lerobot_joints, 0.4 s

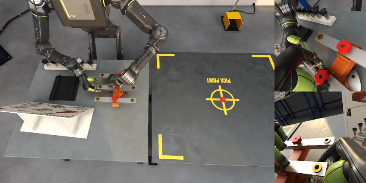R joints 22 20 -57 105 10 -38 91, 431 107 81, 2 84 -54, 100 -3 -1, 14, tips 15 25 124, 15 63 125, 6 45 62, -10 43 56, -22 42 51. L joints 62 51 -70 89 109 -81 -84, 428 213 107, 1 0 -100, 43 90 0, 25, tips 16 -27 124, 24 -66 125, 6 -68 125, -10 -40 58, -21 -40 53. Torso joints 413. Base. Camera 898 385 965, -45 -4 -89, -4 100 -3
{"right_j1.pos": 22.5, "right_j2.pos": 19.8, "right_j3.pos": -57.4, "right_j4.pos": 104.8, "right_j5.pos": 10.3, "right_j6.pos": -37.5, "right_j7.pos": 90.6, "right_grip.pos": 15, "right_thumb_x.pos": 14.7, "right_thumb_y.pos": 25.1, "right_thumb_z.pos": 123.8, "right_index_x.pos": 15.1, "right_index_y.pos": 63.3, "right_index_z.pos": 124.9, "right_middle_x.pos": 6.4, "right_middle_y.pos": 44.9, "right_middle_z.pos": 62.4, "right_ring_x.pos": -10.5, "right_ring_y.pos": 43.0, "right_ring_z.pos": 55.6, "right_little_x.pos": -21.8, "right_little_y.pos": 41.5, "right_little_z.pos": 51.2, "left_j1.pos": 61.9, "left_j2.pos": 50.9, "left_j3.pos": -70.5, "left_j4.pos": 88.9, "left_j5.pos": 109.1, "left_j6.pos": -80.8, "left_j7.pos": -84.2, "left_grip.pos": 26, "left_thumb_x.pos": 16.4, "left_thumb_y.pos": -27.1, "left_thumb_z.pos": 124.3, "left_index_x.pos": 23.7, "left_index_y.pos": -66.5, "left_index_z.pos": 125.1, "left_middle_x.pos": 5.7, "left_middle_y.pos": -67.6, "left_middle_z.pos": 125.1, "left_ring_x.pos": -9.6, "left_ring_y.pos": -40.2, "left_ring_z.pos": 58.4, "left_little_x.pos": -21.1, "left_little_y.pos": -40.1, "left_little_z.pos": 52.5, "t1.pos": 413.2, "forward.pos": 0.0, "left.pos": 0.0, "turn_left.pos": 0.0}

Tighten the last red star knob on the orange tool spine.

{"right_j1.pos": 22.5, "right_j2.pos": 19.8, "right_j3.pos": -57.4, "right_j4.pos": 105.0, "right_j5.pos": 10.2, "right_j6.pos": -37.8, "right_j7.pos": 90.6, "right_grip.pos": 0, "right_thumb_x.pos": 19.5, "right_thumb_y.pos": 61.5, "right_thumb_z.pos": 108.9, "right_index_x.pos": 21.4, "right_index_y.pos": 33.7, "right_index_z.pos": 111.1, "right_middle_x.pos": 6.3, "right_middle_y.pos": 45.0, "right_middle_z.pos": 62.4, "right_ring_x.pos": -10.7, "right_ring_y.pos": 43.3, "right_ring_z.pos": 55.2, "right_little_x.pos": -20.9, "right_little_y.pos": 40.6, "right_little_z.pos": 51.9, "left_j1.pos": 69.7, "left_j2.pos": 39.1, "left_j3.pos": -78.7, "left_j4.pos": 78.6, "left_j5.pos": 107.6, "left_j6.pos": -102.0, "left_j7.pos": -115.9, "left_grip.pos": 11, "left_thumb_x.pos": 15.4, "left_thumb_y.pos": -46.8, "left_thumb_z.pos": 118.2, "left_index_x.pos": 22.7, "left_index_y.pos": -58.7, "left_index_z.pos": 123.1, "left_middle_x.pos": 5.4, "left_middle_y.pos": -59.1, "left_middle_z.pos": 121.6, "left_ring_x.pos": -10.6, "left_ring_y.pos": -41.7, "left_ring_z.pos": 56.8, "left_little_x.pos": -21.0, "left_little_y.pos": -40.7, "left_little_z.pos": 51.5, "t1.pos": 412.5, "forward.pos": 0.0, "left.pos": 0.0, "turn_left.pos": 0.0}
